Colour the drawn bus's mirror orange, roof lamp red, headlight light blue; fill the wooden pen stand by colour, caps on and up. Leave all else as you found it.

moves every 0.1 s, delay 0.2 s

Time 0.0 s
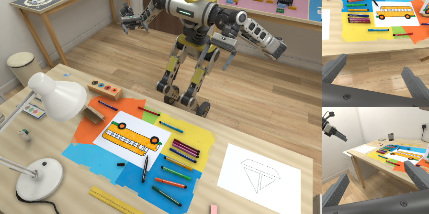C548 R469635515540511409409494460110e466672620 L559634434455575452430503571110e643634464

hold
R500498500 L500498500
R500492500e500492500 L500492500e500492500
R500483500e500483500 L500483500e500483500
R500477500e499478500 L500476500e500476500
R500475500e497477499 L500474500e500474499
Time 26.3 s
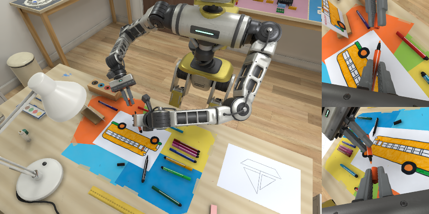C548 R467664403538558428408530476011e457638514 L474669386450562560586531540011e571639371

R501499500500500499500 L498499505502499501500
R500500500
hold
hold
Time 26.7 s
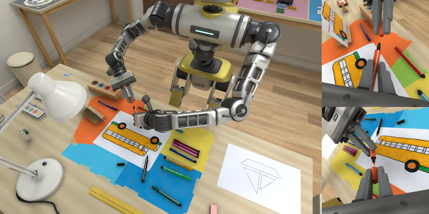C548 R468663404539557428408532476011e458638515 L473668389447557563585530544011e572641373

hold
L499499502
L498498503501501500500
L497497506
L497497507
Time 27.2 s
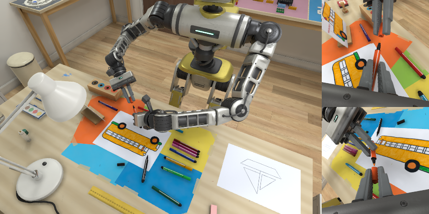C548 R467663404539557428408531476011e458638515 L473668390448557563585530543011e571641373

L497497508
L497497508
L497498507
L498499505
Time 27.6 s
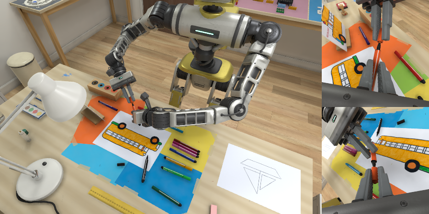C548 R467663404539557428408531476011e458638515 L472666393448557564585530543011e570641373

hold
hold
hold
L499499502
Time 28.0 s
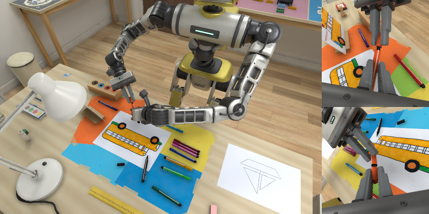C548 R467663404539557428408531476011e458638515 L471666394448557564585529543011e570641374

R500500499 L498498504
R501501499 L498497506501500501500
R501501498 L497497507
R502501497499500500500 L496496510502501501500
R503501496 L495494512502502502500
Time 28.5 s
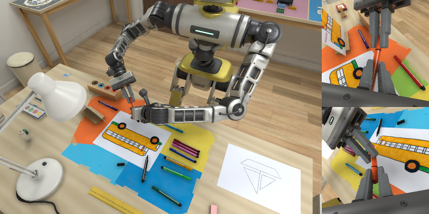C548 R467664404538558428408531476011e458638514 L470665396447557563585530544011e570641374

R504502494 L495493515503502502500
R505502493499500499500 L495493516
L494493516504503503500
L495493515504503503500
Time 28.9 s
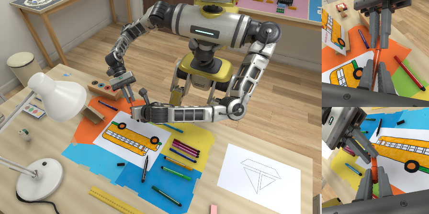C548 R467663404539557428408531476011e458638514 L470665396448557563585529544011e570641374

R503502495 L496494512503502502500
R503502497 L497496509
R502502498500500500500 L498498505502501501500
R501501500 L500500501501500501500
